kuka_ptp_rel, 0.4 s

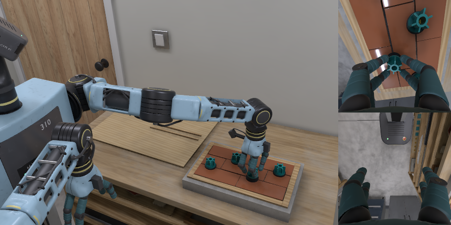R joints 92 23 -80 128 98 -97 15, 284 -21 211, 0 0 -100, 0 100 0, 112, tips 19 -66 131, 19 66 131, -19 66 131, -19 -66 131. L joints 97 -7 116 57 -109 -73 -148, 571 424 91, 0 0 -100, 20 98 0, 22, tips 19 19 130, 19 -19 130, -19 -18 130, -19 20 130. Torso joints 746. Base. Camera 770 -417 832, -44 73 -52, 88 47 -7

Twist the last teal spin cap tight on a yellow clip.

R: PTP_REL {A1 -0.03, A2 -0.02, A3 -0.06, A4 -0.01, A5 -0.07, A6 0.03, A7 0.00}
L: PTP_REL {A1 -1.68, A2 -0.75, A3 -3.23, A4 -0.13, A5 3.05, A6 -1.58, A7 47.37}
L: GRIP(23.6)
L: SET_thumb({thumb_x 0.0, thumb_y 0.4, thumb_z 1.0})
L: SET_middle({middle_x 0.0, middle_y -1.3, middle_z 1.0})
L: SET_ring({ring_x 0.0, ring_y -1.6, ring_z 0.5})
